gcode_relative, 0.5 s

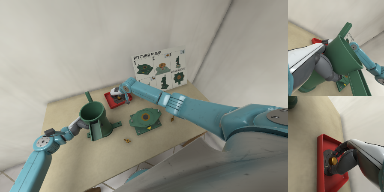R 635 -95 28, 26 -15 -95, 63 78 5, 45, tips 15 17 125, 24 77 125, 6 77 125. L 448 38 147, -37 -93 -4, -92 35 17, 58, tips 3 -13 122, 23 -86 124, 7 -86 125. Base. Head -28 50. Camera 133 -35 611, 57 -30 -77, -46 -89 0

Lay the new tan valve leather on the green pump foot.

T1 G91 G1 X-8.0 Y-9.9 Z35.2 A1.0 B-0.4 C-2.5 S45.6
T2 G91 G1 X0.0 Y0.0 Z0.0 A0.0 B0.0 C0.0 S43.9
